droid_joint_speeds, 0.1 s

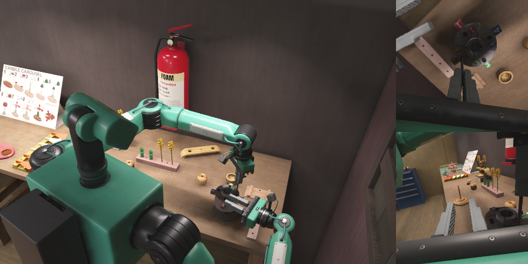R joints 1 43 1 115 -49 75 -70, 437 -229 188, -2 100 0, 100 2 1, 24. L joints 96 -11 -91 70 -84 90 -133, 540 -209 201, 1 1 -100, 55 83 1, 4. Torso joints 659. Base. Camera -334 -578 1085, 68 44 -58, 56 -83 3

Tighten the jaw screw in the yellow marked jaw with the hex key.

[0.00, 0.00, 0.00, 0.00, 0.00, 0.00, 0.00, 0.78, 0.00, -0.01, 0.00, -0.01, -0.02, 0.02, -0.40, 1.00, 0.000, 0.000, 0.000, 0.00]
